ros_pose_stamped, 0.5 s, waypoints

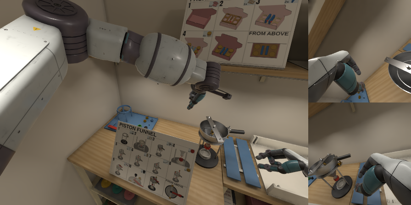R 518 -446 175, 27 71 -65, 93 -36 0, 10, tips 21 37 153, 23 80 154, 8 54 93. L 718 -132 343, 19 27 -94, -95 30 -10, 15, tips 21 -33 153, 23 -83 155, 9 -54 93. Base. Camera 140 9 695, 85 9 -52, 10 -99 0
right_pose: {position: {x: 0.5177, y: -0.4458, z: 0.1749}, orientation: {x: -0.749, y: -0.512, z: -0.345, w: 0.239}}
right_gripper: {position: 0.0099}
right_thumb: {thumb_x: 0.0210, thumb_y: 0.0367, thumb_z: 0.1532}
right_index: {index_x: 0.0232, index_y: 0.0797, index_z: 0.1545}
right_middle: {middle_x: 0.0081, middle_y: 0.0544, middle_z: 0.0928}
left_pose: {position: {x: 0.7183, y: -0.1321, z: 0.3425}, orientation: {x: -0.589, y: 0.791, z: 0.054, w: 0.158}}
left_gripper: {position: 0.0151}
left_thumb: {thumb_x: 0.0214, thumb_y: -0.0328, thumb_z: 0.1530}
left_index: {index_x: 0.0228, index_y: -0.0826, index_z: 0.1550}
left_middle: {middle_x: 0.0089, middle_y: -0.0541, middle_z: 0.0930}
base: {forward: 0.0000, left: 0.0000, turn_left: 0.000}

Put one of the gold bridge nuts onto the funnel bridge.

right_pose: {position: {x: 0.5174, y: -0.4458, z: 0.1747}, orientation: {x: -0.749, y: -0.512, z: -0.345, w: 0.239}}
right_gripper: {position: 0.0101}
right_thumb: {thumb_x: 0.0210, thumb_y: 0.0364, thumb_z: 0.1532}
right_index: {index_x: 0.0230, index_y: 0.0795, index_z: 0.1544}
right_middle: {middle_x: 0.0080, middle_y: 0.0545, middle_z: 0.0930}
left_pose: {position: {x: 0.7967, y: -0.0363, z: 0.2614}, orientation: {x: -0.791, y: 0.603, z: 0.003, w: 0.104}}
left_gripper: {position: 0.0153}
left_thumb: {thumb_x: 0.0216, thumb_y: -0.0326, thumb_z: 0.1531}
left_index: {index_x: 0.0225, index_y: -0.0826, index_z: 0.1550}
left_middle: {middle_x: 0.0089, middle_y: -0.0538, middle_z: 0.0926}
base: {forward: 0.0000, left: -0.0001, turn_left: 0.000}
